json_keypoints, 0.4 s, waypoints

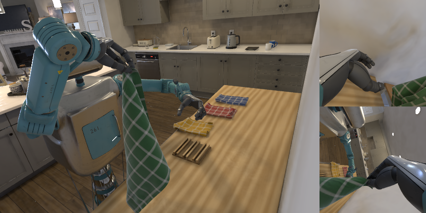R 489 -102 1477, 26 63 -73, -56 71 42, 0, tips 14 38 125, 20 48 125, 3 47 125. L 548 137 1215, 12 -97 -20, -99 -13 0, 60, tips 15 -9 124, 21 -84 126, 5 -84 125. Base. Camera 913 -517 1616, -56 71 -43, 81 57 -11
{"right": {"points": [458.1, -177.8, 1564.3, 494.4, -109.1, 1472.3, 483.2, -94.8, 1480.7], "thumb": [13.8, 38.0, 125.1], "index": [19.6, 47.7, 124.7], "middle": [2.9, 47.0, 125.1]}, "left": {"points": [533.1, 253.1, 1239.3, 508.3, 131.5, 1214.9, 587.7, 141.6, 1215.2], "thumb": [15.2, -9.4, 124.3], "index": [21.1, -84.4, 125.6], "middle": [4.5, -84.5, 124.9]}, "base": [0.0, 0.0, 0.000]}

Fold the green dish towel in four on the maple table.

{"right": {"points": [457.9, -177.8, 1564.6, 494.1, -109.1, 1472.6, 482.9, -94.8, 1481.0], "thumb": [17.6, 62.3, 115.6], "index": [19.4, 32.8, 118.1], "middle": [4.3, 41.2, 122.0]}, "left": {"points": [533.0, 253.0, 1239.1, 508.2, 131.4, 1214.8, 587.5, 141.5, 1215.0], "thumb": [15.3, -9.1, 124.3], "index": [21.2, -83.9, 125.5], "middle": [4.6, -84.5, 124.8]}, "base": [0.0, 0.1, 0.000]}
